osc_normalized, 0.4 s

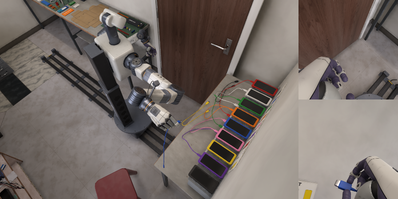R -64 -770 1326, 35 -61 -71, -14 -79 60, 4, tips 18 32 107, 19 59 109, 6 45 65, -10 43 58, -21 41 53. L 365 63 841, -51 -44 -74, -86 21 46, 14, tips 17 -26 106, 17 -67 108, 7 -43 74, -10 -40 66, -21 -39 60. Base. Camera -317 -1032 2104, 26 48 -84, 79 -60 -10

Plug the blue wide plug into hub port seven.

[0.000, 0.000, 0.000, 0.000, 0.000, 0.000, 1.00, 0.000, 0.000, 0.000, 0.000, 0.000, 0.000, 0.000, 0.000, 0.000, 0.000, 0.000, 0.000, 0.000, 0.000, 0.000, 0.000, 0.000, 0.000, 0.000, 0.000, 0.000, 0.70, 0.000, 0.000, 0.000, 0.000, 0.000, 0.000, 0.000, 0.000, 0.000, 0.000, 0.000, 0.000, 0.000, 0.000, 0.000, 0.000, 0.000, 0.000]
